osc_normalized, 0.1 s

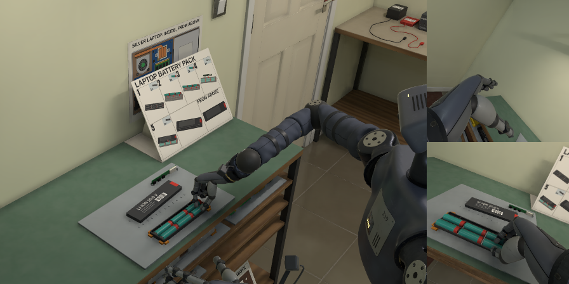R 545 -315 37, 22 29 -93, 80 -60 0, 1, tips 15 35 124, 16 57 125, 7 43 74, -10 40 66, -21 39 59. L 550 204 315, 59 -79 -17, -80 -55 -23, 96, tips 15 12 123, 21 -106 124, 4 -106 125, -13 -107 122, -28 -104 102. Camera 554 959 1113, -2 -83 -55, -100 -1 7

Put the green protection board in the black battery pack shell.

[-0.002, 0.000, -0.006, 0.000, 0.000, 0.000, 1.00, 0.008, 0.026, -0.002, 0.008, -0.022, -0.001, 0.000, -0.005, -0.016, 0.000, 0.000, -0.010, -0.002, 0.006, -0.010, 0.000, 0.000, 0.000, 0.000, 0.000, 0.000, -1.00, 0.000, 0.000, 0.000, 0.000, 0.000, 0.000, 0.000, 0.000, 0.000, 0.000, 0.000, 0.000, 0.000, 0.000, 0.000]
